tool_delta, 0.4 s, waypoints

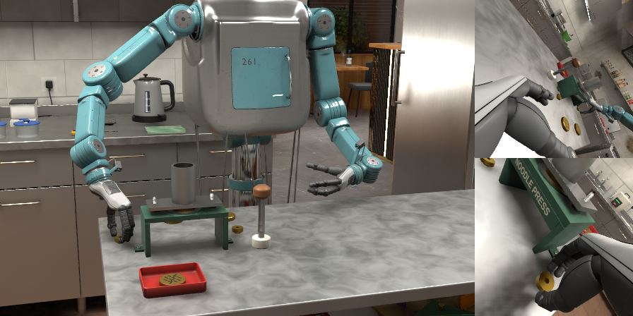R -291 533 1397, 0 100 0, 69 0 -73, 36, tips 15 21 125, 21 72 126, 4 72 125. L 222 459 1690, -99 -13 -1, 3 -31 95, 96, tips 15 12 123, 21 -106 124, 4 -106 125. Base. Camera 556, 0 23 97, 100 -1 0

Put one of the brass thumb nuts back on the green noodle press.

R500500506500500500486t500507500i500492500m500492500 L500500500 B500500500
